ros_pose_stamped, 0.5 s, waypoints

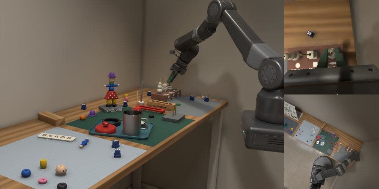R 547 -599 88, 49 -16 -86, -31 -95 0, 18. Base. Camera 310 1356 458, 19 -95 -23, -98 -21 4
pose: {position: {x: 0.5468, y: -0.5987, z: 0.0877}, orientation: {x: 0.952, y: -0.153, z: 0.263, w: 0.043}}
gripper: {position: 0.0178}
base: {forward: 0.0000, left: 0.0000, turn_left: 0.000}

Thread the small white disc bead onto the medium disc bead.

pose: {position: {x: 0.5464, y: -0.5989, z: 0.0757}, orientation: {x: 0.951, y: -0.153, z: 0.264, w: 0.043}}
gripper: {position: 0.0288}
